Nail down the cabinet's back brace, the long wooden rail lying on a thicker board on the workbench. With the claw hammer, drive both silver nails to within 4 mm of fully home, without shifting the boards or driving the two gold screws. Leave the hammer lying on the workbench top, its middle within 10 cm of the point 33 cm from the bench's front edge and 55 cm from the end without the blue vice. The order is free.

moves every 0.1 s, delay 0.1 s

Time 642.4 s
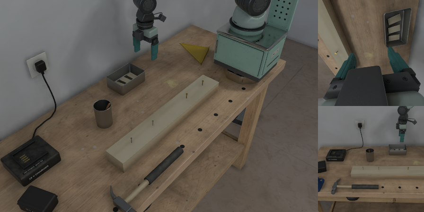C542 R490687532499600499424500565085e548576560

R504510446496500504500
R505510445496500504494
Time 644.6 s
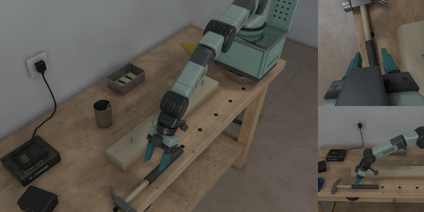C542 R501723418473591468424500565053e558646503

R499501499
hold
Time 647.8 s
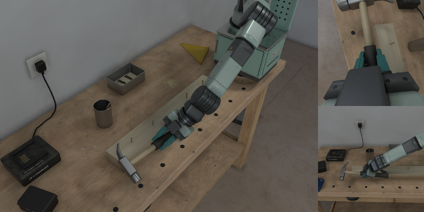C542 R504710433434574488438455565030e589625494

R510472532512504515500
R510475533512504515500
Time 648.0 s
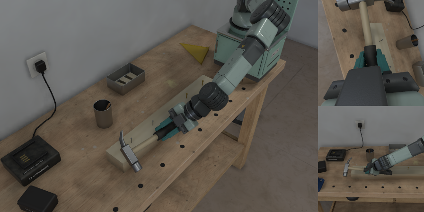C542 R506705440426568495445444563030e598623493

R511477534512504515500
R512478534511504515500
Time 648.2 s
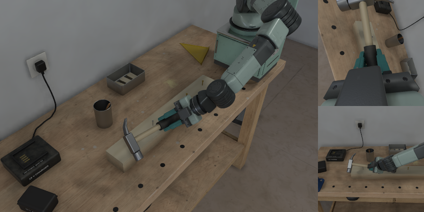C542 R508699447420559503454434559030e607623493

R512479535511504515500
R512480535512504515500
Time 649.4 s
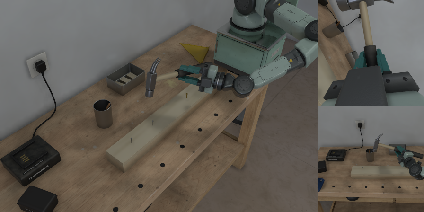C542 R524675491405494531513403521030e648646501

R501497503501501502500
hold
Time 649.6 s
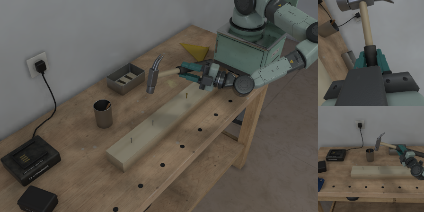C542 R525674492405491531516403518030e650648502

hold
R500574500515500482500
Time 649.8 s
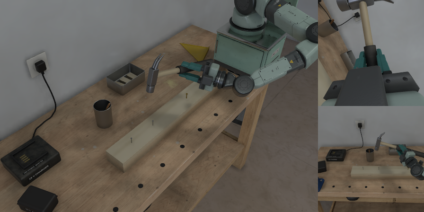C542 R525674493406490532516403518030e650648502

R501629501526500468500
R503564503513500485500
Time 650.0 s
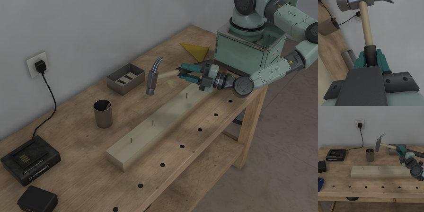C542 R524684492405497531507401510030e647648501

R501454501490500512500
R501416499484500519500
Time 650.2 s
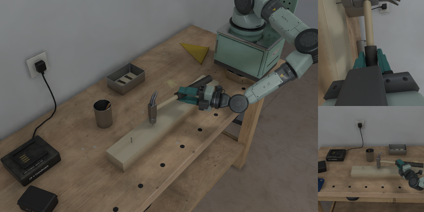C542 R525704493405505532494400498031e643654499

R501440501487501516500
R500534500507501493500
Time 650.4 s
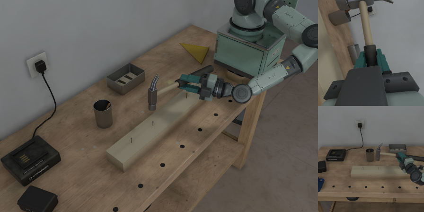C542 R525685493405497532507401510030e647649501

R500608500522500474500
R501557501512500487500
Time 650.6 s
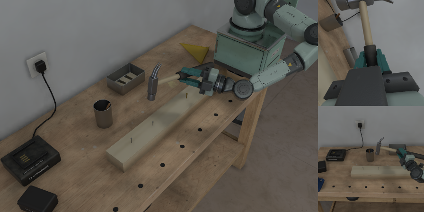C542 R525687493405498532506401509030e647649501

R501454501490500512500
R501417500484500518500
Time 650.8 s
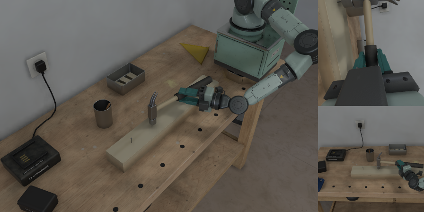C542 R525704493406504533495400498031e642654499

R501440501487501516500
R500533499507501494500
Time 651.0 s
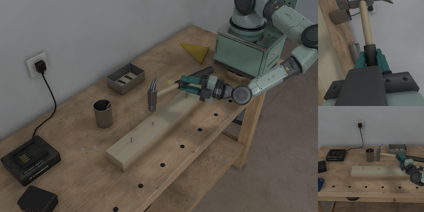C542 R525687493405497533507401510030e647649501

R500608500523500474500
R501555502512500487500
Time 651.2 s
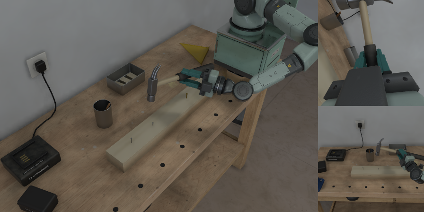C542 R525689493406498533505401509030e646650500

R501456502491500512500
R501417499484500519500
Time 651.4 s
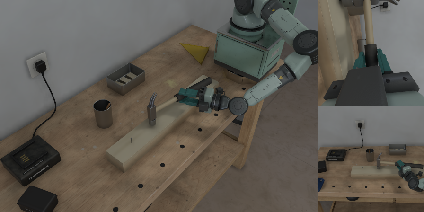C542 R525706494406504534494400497031e641655499

R501441501487501516500
R500533500507500494500
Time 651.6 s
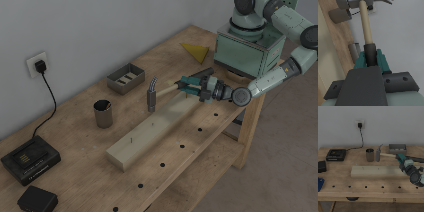C542 R525688494406496534507401509030e646650501

R500607499522500474500
R501556501512501487500
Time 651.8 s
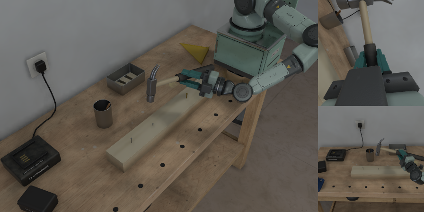C542 R526684494406493534512402513030e646650500

R501456501491501512500
R502417500484499519500
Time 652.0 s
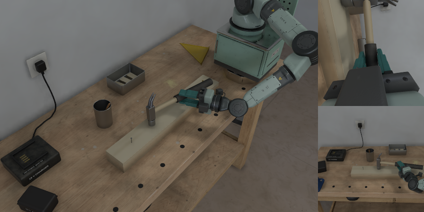C542 R526707494406504535495400497031e640655498

R501440501487500516500e518494508
R500535500507500493500e492512497
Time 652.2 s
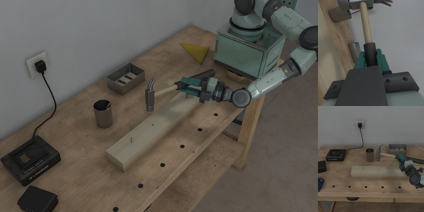C542 R526689494406496534508401509030e646650500

R500608500523500474500e468523488
R501556501513500486500e484511494
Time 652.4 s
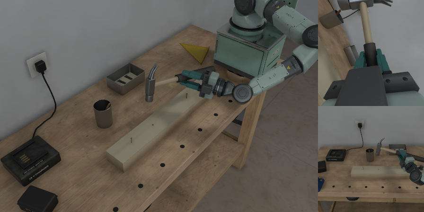C542 R526691493406497535507401508030e645651500

R500456501492501510500e513490505
R501430500488500514500
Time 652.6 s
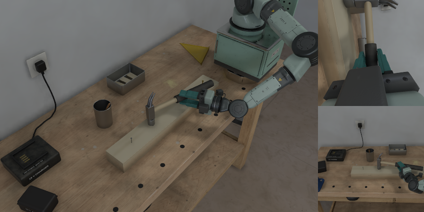C542 R526708494406504535495400496031e641656499

R501453502491501511500
R501479500
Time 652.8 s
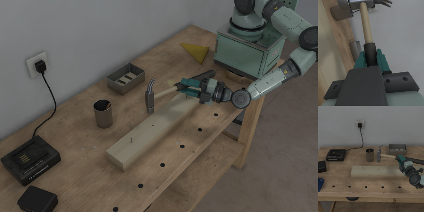C542 R526692494406498535504400506030e645651500

hold
R500498500500500502500
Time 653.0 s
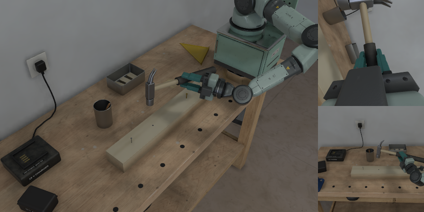C542 R526687494407496536508401509030e646649501

hold
hold
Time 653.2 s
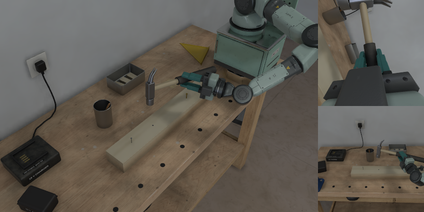C542 R526687494407495536508401509030e646650501

R490491488500499503500
R478483474501497506500
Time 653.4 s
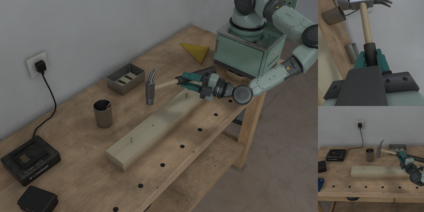C542 R526687494407495535509401509030e647650501

R468476460501496508500
R464473454501495509500
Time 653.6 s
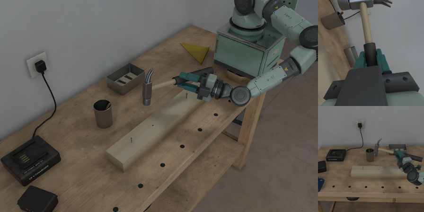C542 R522684489406492534512401509030e643651499

R467474459501496509500
R473491467504496504500
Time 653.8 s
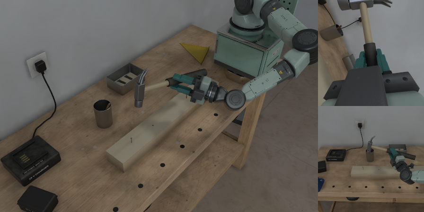C542 R515679479406486531517402509030e635653496

R484563481516497485500
R494619492525499471500
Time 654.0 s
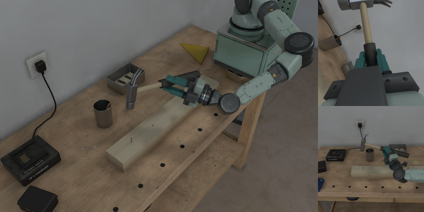C542 R509676472406482528521402507030e628655494

R501561500512500486500
R502454501490499512500
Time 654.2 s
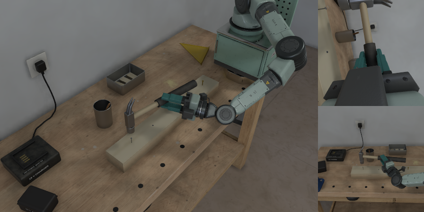C542 R507701470403497526499401488031e621659493

R502416500484499519500
R501440501487500516500
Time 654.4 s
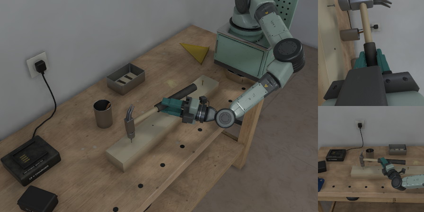C542 R507694470404492525506400493031e624658493

R499535500506501493500
R500609500522501474500
